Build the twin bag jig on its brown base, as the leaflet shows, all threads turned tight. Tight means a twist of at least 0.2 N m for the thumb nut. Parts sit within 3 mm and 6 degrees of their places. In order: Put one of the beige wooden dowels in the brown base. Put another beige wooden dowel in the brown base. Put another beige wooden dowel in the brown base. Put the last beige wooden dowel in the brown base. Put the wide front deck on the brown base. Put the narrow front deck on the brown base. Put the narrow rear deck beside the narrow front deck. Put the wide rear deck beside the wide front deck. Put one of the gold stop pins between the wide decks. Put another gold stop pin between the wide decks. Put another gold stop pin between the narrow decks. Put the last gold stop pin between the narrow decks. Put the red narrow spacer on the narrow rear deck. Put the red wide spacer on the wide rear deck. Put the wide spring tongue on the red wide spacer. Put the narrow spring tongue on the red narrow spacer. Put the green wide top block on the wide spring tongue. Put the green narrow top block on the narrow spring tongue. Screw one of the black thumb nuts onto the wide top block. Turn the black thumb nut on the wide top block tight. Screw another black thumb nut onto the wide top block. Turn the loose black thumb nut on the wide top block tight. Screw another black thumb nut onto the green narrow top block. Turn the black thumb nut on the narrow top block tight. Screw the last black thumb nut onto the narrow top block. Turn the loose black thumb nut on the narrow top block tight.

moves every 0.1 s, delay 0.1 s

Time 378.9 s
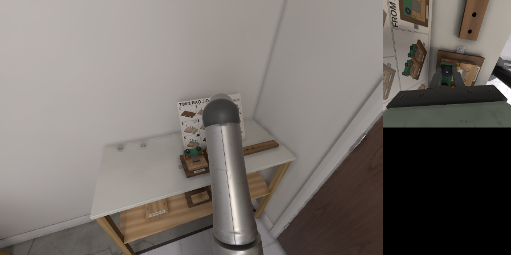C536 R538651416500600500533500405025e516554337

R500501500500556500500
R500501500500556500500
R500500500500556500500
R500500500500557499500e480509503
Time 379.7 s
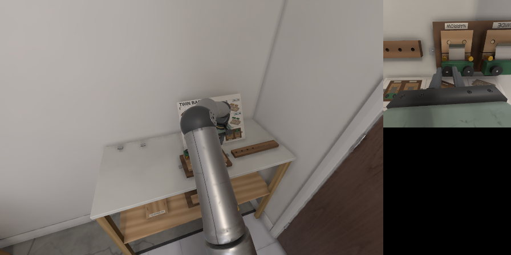C536 R538651416500600500400500493025e502561339

R500500500500520500500
hold
hold
R500500500500499500510
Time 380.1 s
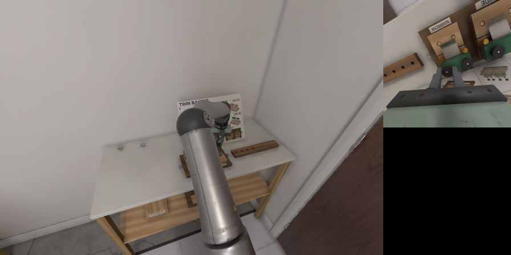C536 R538651416500600500400500503025e501562340

R500500500500500500509
hold
hold
R500501500500495500500
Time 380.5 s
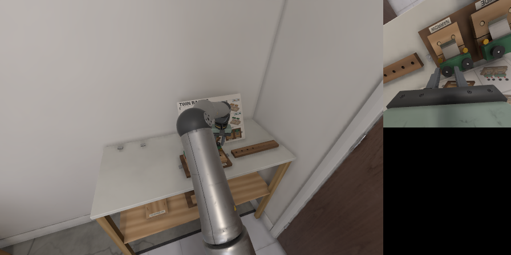C536 R538651416500600500400500503034e501562340

R500501500500475500500
R500500499500454500500
R501499499500445500500
R500500500500443500500
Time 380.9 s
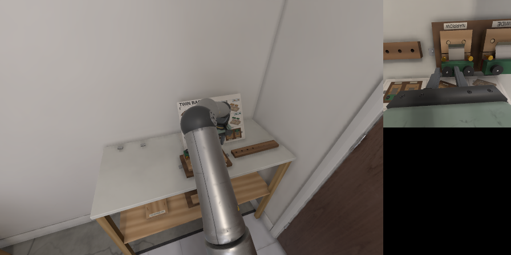C536 R538651416500600500416500446034e506559339

R500500501500443500500
R500499501500443500500
R500500500500443500500
R500500500500443500500
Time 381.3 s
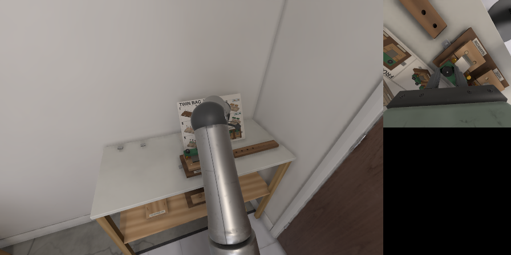C536 R538651416501600500500500400034e513555338

R500500500500444500500
R500500500500444500500
R500500500500443500500
R500500500500443500500
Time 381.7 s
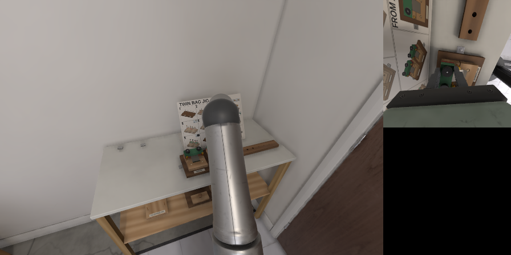C536 R538651416501600501569500428034e520553336

R500500500500443500500
R500500500500443500500
R500500500500443500500
R500500500500444500500
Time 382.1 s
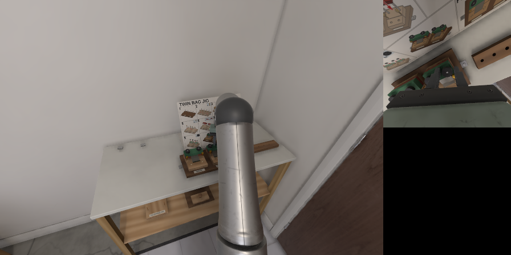C536 R538651416500600501600500508034e528552336

R500500500500443500500
R500500500500443500500
R500500500500444500500e512501500
R500500500500444500500
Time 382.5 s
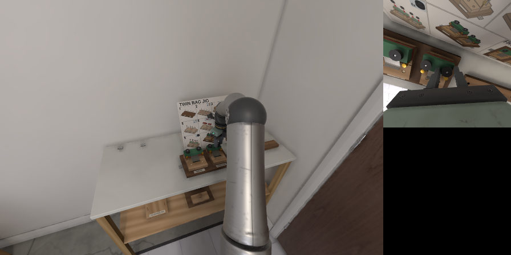C536 R538651416499600501548500588034e534552335

R500500500500443499500
R501500500500443499500
R500500499500443500500
R500500500500443500500
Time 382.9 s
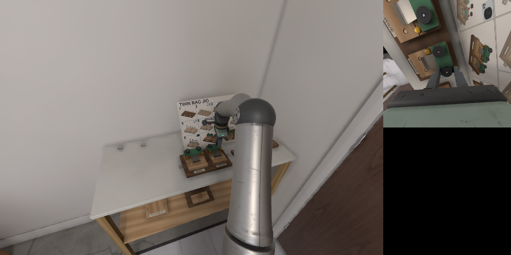C536 R538651416500600500473500596034e541553335

R500500500500443500500
R500500500500447500500
R500500500500468500500
R499500500500489500478
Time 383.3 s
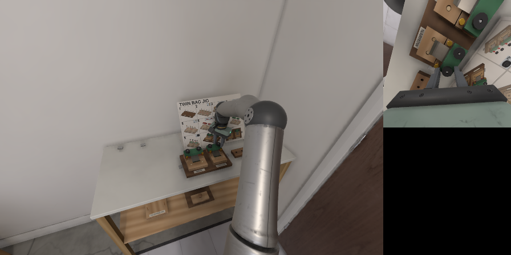C536 R538651416500600500416500554034e547554335

hold
hold
R500500500
R500500500500504500500
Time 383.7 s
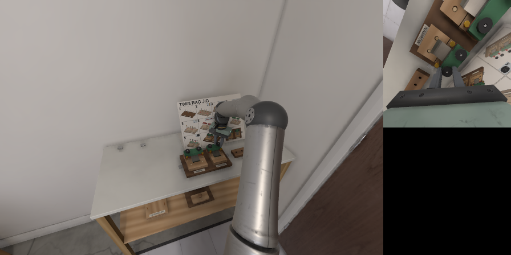C536 R538651416500600500415500553025e547554335

R500500500500523500500
R500500500500543501500
R500500500500551500500
R500500500500552500500
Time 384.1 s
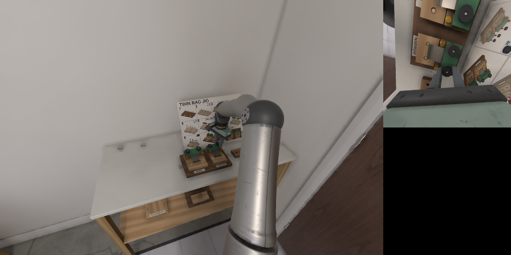C536 R538651416500600500456500590025e543553335

R500500500500552500500
R500500500500552500500
R500500500500552500500
R500500500500552500500
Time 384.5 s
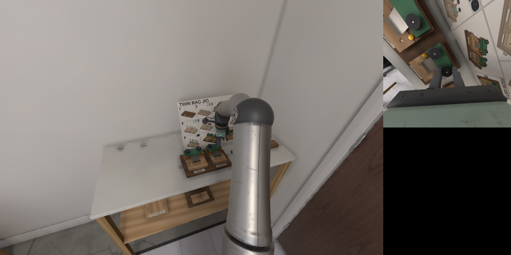C536 R538651416499600500534500594025e536552335

R500500500500552500500
R500500500500552500500
R500500500500552500500
R500500500500552500500
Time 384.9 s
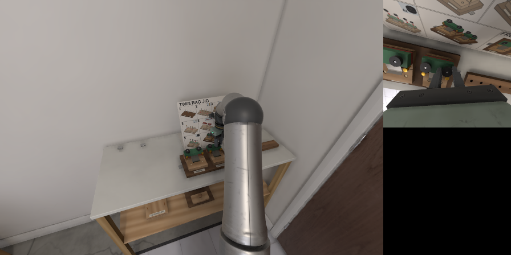C536 R538651416500600501592500540025e530552335

R500500500500552500500
R500500500500552500500
R500500500500552500500
R500500500500552500500
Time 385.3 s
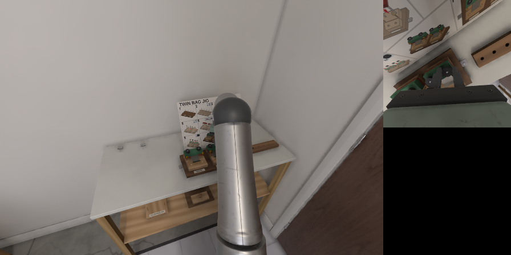C536 R538651416500600501592500462025e523552336

R500500500500552500500
R500500500500550500500
R500500500500539500500
R500500500500527500500
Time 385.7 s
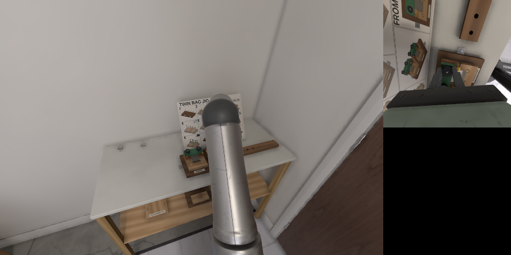C536 R538651416501600501541500409026e517554337

R500500500500522500500
R500500500500520500500
R500500500500520500500
R500500500500520500500
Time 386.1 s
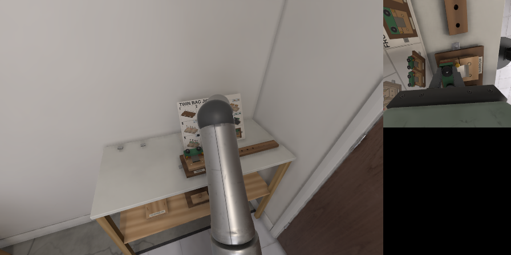C536 R538651416501600500510500400024e514555337

R500501500500520500500
R500501500500520500500
R500501500500521500500
R500501500500521500500
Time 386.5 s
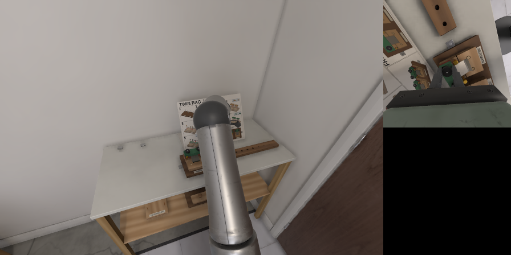C536 R538651416501600500483500401024e512556338

R500501500500521500500
R500501500500521500500
R500501500500522500500
R500501500500522500500
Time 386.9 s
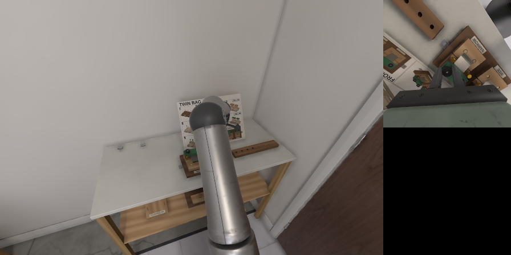C536 R538651416501600500453500412025e509557338

R500500500500521500500
R500500500500521500500
R500500500500521500500
R500500500500519500500
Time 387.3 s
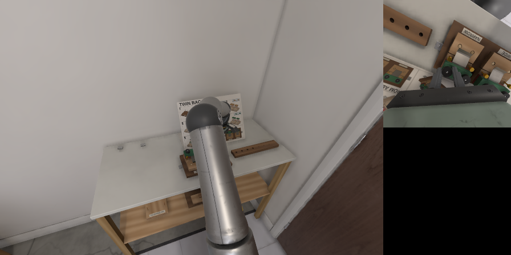C536 R538651416500600500425500434026e507558339

R500500500500512500500
hold
hold
R500500500500505500500
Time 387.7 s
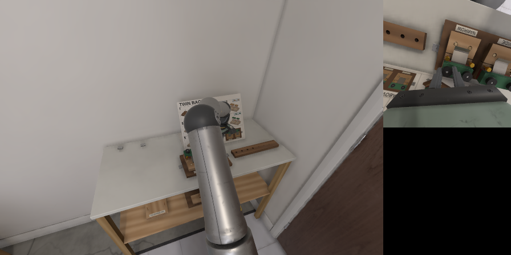C536 R538651416500600500420500440025e506559339

R500500500500511500500
R500500500500513500500
R500500500500512500500
R500500500500507500500
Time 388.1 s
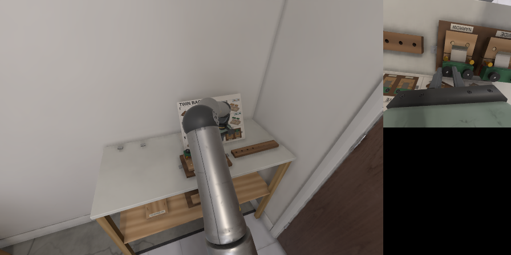C536 R538651416500600500411500455024e505559339

hold
hold
R500500500500506500500
R500500500500512500500
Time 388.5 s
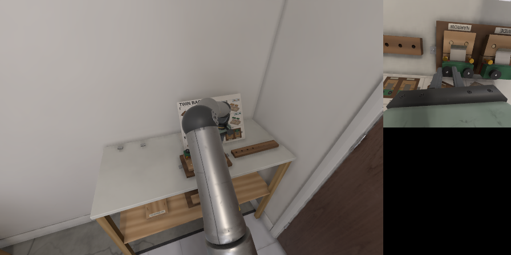C536 R538651416500600500408500460024e505560339

R500500500500514500500
R500500500500513500500
R500500500500509500500
hold
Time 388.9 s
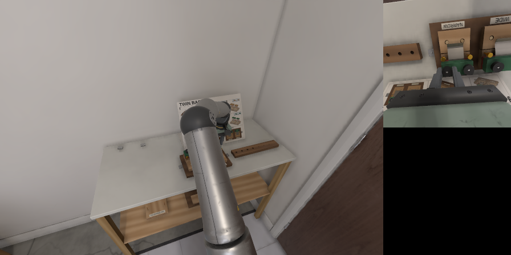C536 R538651416500600500403500474025e503560339

hold
R500500500500501500516
hold
hold
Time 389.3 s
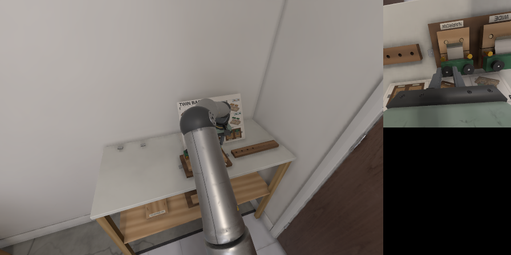C536 R538651416500600500403500475041e503560339

hold
hold
R500494500500499500500
R499488500501496500500
R497486499501488500500
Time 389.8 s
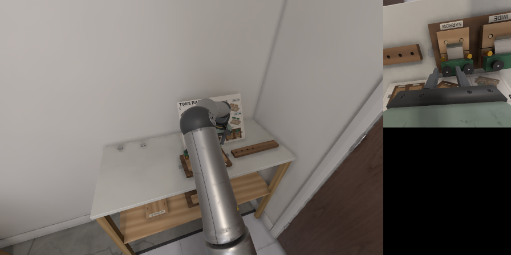C536 R538649416500600500404500472041e503559338

R494488499501480500500
R492491500501474501500
R492493499501471501500
R491494498502470502500e504492493
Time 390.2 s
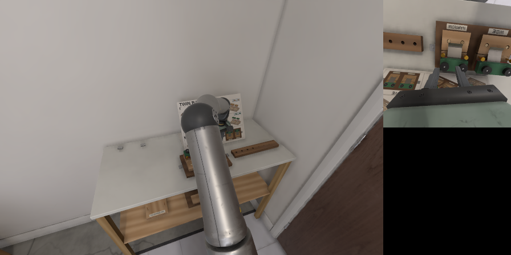C536 R535644416499600502421500439041e506555335

R489494497502469502500e504491493
R489494497501469502500
R490494496501469502500
R489494494501469502500
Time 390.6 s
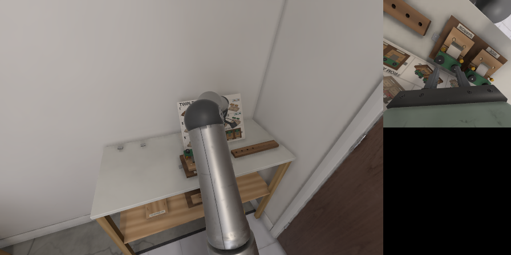C536 R530642414495600502459500409041e508551332

R489493493500470502500
R489494492500470502500
R490494491500469502500
R491494490500469502500
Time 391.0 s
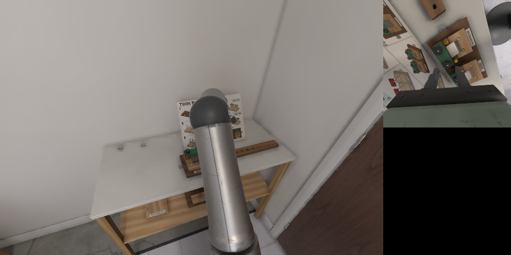C536 R525639411491600500505500400041e511547329

R492494489499470502500
R493494488499470502500
R494494489499469502500
R495494488498469502500
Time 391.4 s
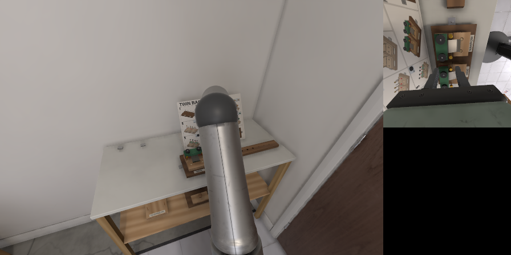C536 R522637406490599495545500411041e514544326

R496494488498469502500
R498494487498470502500
R499494487498470501530
R501494488498469501500
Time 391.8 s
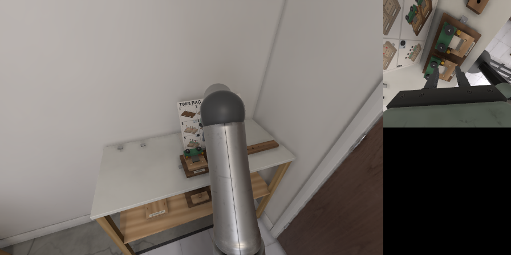C536 R521634401491599488581500442041e516542324

R502494489498469501500
R503494490498470501500
R504494490498470501500
R505494492498469500500
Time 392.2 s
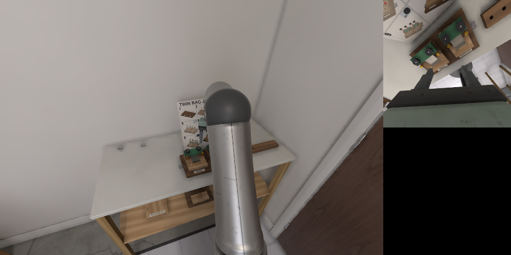C536 R522631396497598482599500486071e518540322

R507494493498469499500
R507494495497470499500
R508494496497470499500
R508494499498469499500
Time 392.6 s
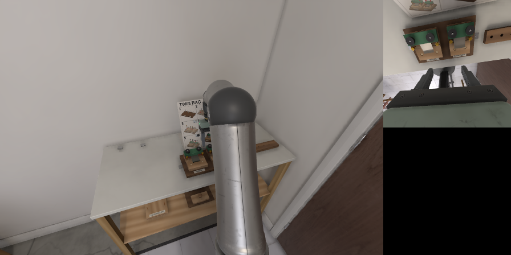C536 R525628393509598480592500539071e519539320

R508494500498470499500
R507496501499476499500
R505497501499483500500
R503498500499491500500
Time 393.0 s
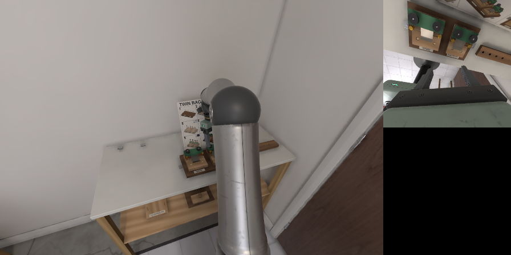C536 R528626393517597483571500570071e520538319

hold
hold
hold
hold
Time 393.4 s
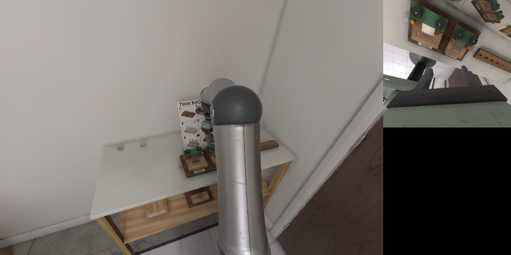C536 R528626393517597483569501572071e520538318

hold
hold
hold
hold
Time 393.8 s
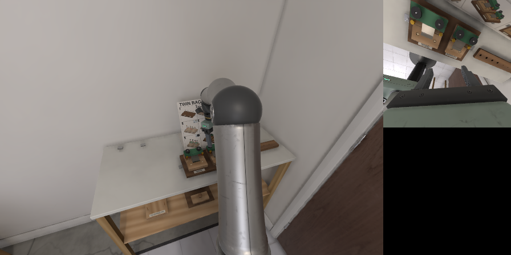C536 R528626393517597483569501572071e520538318

hold
hold
hold
hold
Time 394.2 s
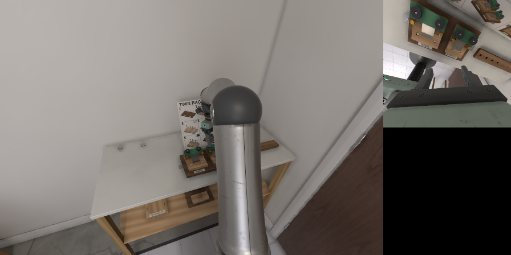C536 R528626393517597483569501572071e520538318

done
